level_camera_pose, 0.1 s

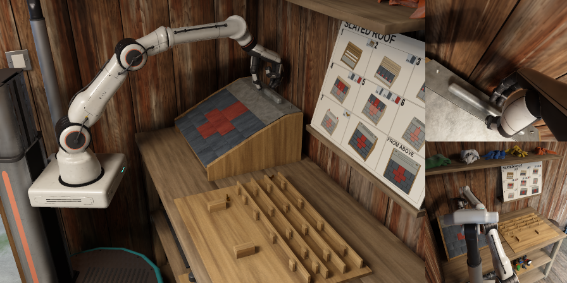R 193 676 1799, 1 100 -1, 95 0 32, 34, tips 22 39 177, 34 94 178, 9 94 178, -14 58 89, -31 56 82. Base. Camera 928, -2 46 89, 100 4 0
R548669700501600499595500532034t500500500i500500500m500500500r500500500l500500500 B500500500

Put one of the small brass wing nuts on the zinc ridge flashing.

R545662699501600499595500532034t500500501r500500503l501500502
